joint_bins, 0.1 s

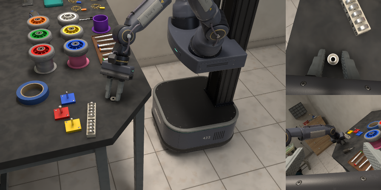R joints -14 -7 -5 118 77 52 97, 394 -41 301, 39 92 -7, 82 -38 -42, 110. L joints -5 36 -36 79 -23 37 -133, 572 493 21, 29 42 -86, 82 -57 0, 30. Torso joints 346. Camera 675 1348 772, -18 -73 -66, -97 24 1

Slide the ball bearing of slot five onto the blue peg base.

128 128 128 128 128 128 128 255 115 132 112 138 117 113 145 70 128
